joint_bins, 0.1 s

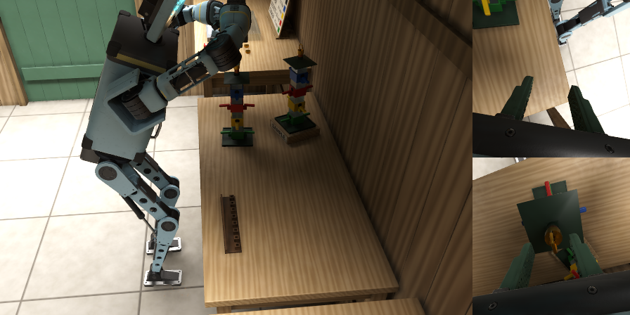R joints 141 1 -89 82 -62 95 -93, 416 70 1155, -1 0 -100, 8 100 0, 48. L joints 106 76 -71 117 -62 102 -70, 352 333 1036, -28 -29 -91, -88 46 13, 48. Torso joints 434. Base. Camera 287 -1628 1968, 6 79 -61, 100 -8 -1

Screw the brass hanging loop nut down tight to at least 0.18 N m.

130 135 129 134 130 130 132 111 136 118 130 128 131 130 165 112 128 128 128 128
